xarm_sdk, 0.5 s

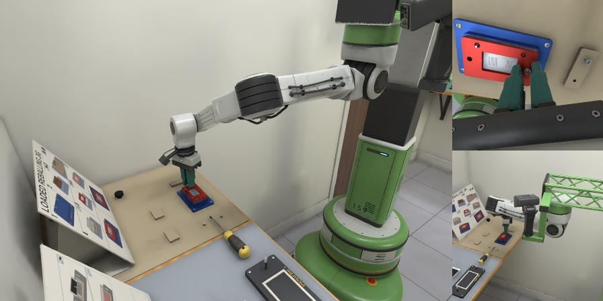R 704 -399 48, 0 0 -100, 20 -98 0, 14. Base. Camera 1189 316 630, -61 -64 -47, -71 70 -3
arm.set_servo_cartesian([703.6, -399.4, 48.3, -179.9, 0.0, 11.8])
arm.set_gripper_position(126)
base.move(0.0, 0.0, 0.0)

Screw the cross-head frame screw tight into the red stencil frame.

arm.set_servo_cartesian([704.1, -399.4, 44.5, -180.0, 0.0, 34.4])
